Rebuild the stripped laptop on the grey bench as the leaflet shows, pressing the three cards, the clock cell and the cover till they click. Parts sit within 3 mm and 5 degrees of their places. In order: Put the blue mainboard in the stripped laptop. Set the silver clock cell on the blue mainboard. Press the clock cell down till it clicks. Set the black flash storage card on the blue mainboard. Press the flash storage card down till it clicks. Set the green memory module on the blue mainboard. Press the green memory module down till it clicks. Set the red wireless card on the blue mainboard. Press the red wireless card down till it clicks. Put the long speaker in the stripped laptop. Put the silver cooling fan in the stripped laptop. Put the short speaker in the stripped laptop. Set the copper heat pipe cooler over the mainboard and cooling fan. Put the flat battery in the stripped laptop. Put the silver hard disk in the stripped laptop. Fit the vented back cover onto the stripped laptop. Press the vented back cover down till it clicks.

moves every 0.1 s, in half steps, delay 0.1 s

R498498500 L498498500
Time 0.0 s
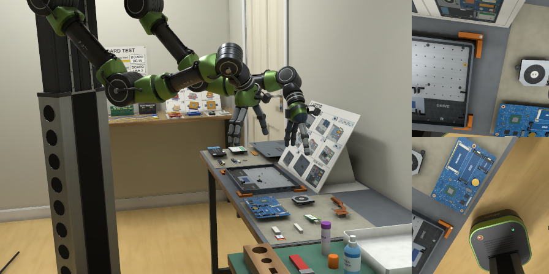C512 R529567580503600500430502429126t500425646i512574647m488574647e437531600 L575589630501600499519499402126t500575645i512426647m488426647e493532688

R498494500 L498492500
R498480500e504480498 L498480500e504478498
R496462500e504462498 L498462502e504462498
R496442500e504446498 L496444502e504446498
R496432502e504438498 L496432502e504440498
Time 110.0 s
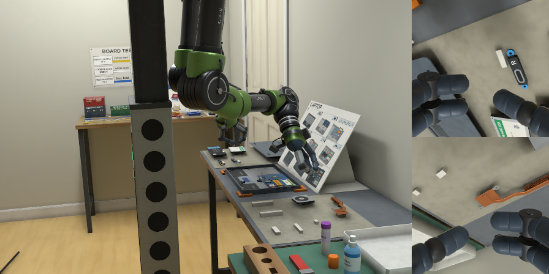C512 R574596570544589486533498594018t500482630i512517631m488517631e496528537 L529607729541590516412535531020t500519630i512482631m488482630e482528641

R530468369471456493500 L419526512475462491500
R527468371471456493500 L421528510475462491500
R527468373473458493500 L433532510475462491500
R526470379473460493500 L446536506475464491500
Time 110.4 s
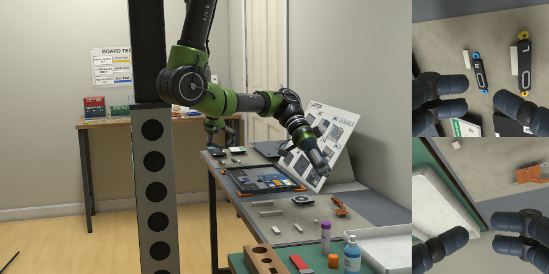C512 R579591550549586485511512599018t500482630i512517631m488517631e483524535 L517611731543589513410543507020t500519630i512482631m488482630e489529643

R521474396477464494500 L464536506479470492500
R515480419481472494500 L477532502483478495500
R509488449 L489520502490486498500
hold
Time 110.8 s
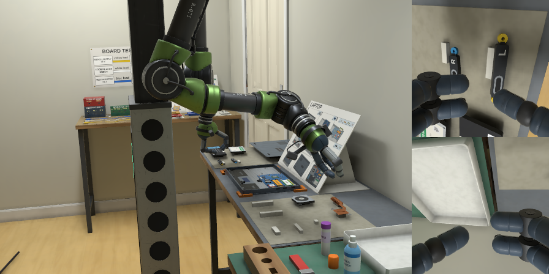C512 R583587535554583485493522597018t500482630i512517631m488517631e471521544 L511617732545589510412546487020t500519630i512482631m488483630e492530648

R502500488496496497500
L500500498
hold
R498500500500500500500
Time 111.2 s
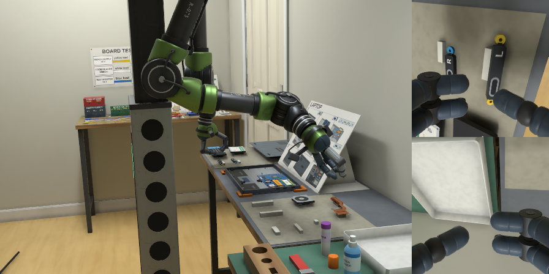C512 R583587532555582484491525596018t500482630i512517631m488517631e469520547 L511617732545589509412546485020t500519630i512482631m488483630e493530649

R498498500
hold
hold
L503516496498502498500
L503532494
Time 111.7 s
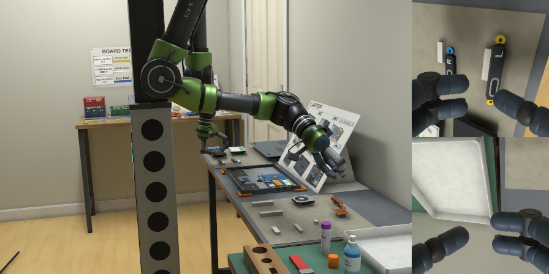C512 R583586532555582484491525596018t500482630i512517631m488517631e469520547 L511617732545589509412545485020t500519630i512482631m488482630e493530649

L505544495498504498500
R500500500 L503544496498502500500
L502538498
L500530498
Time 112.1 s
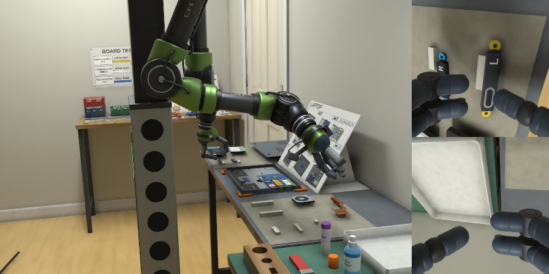C512 R583586532555582484491525596018t500482630i512517631m488517631e469520547 L511623732546589508412546486020t500519630i512482631m488482630e493530652

hold
hold
hold
hold
